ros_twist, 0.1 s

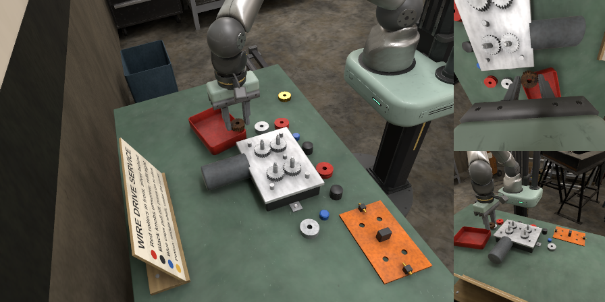R 576 152 102, 0 0 -100, 100 0 0, 37. Camera 727 765 648, -13 -69 -71, -95 30 -12

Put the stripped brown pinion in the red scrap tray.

twist: {linear: {x: 0.080, y: -0.114, z: -0.096}, angular: {x: 0.00, y: 0.00, z: 0.00}}
gripper: {position: 0.000}
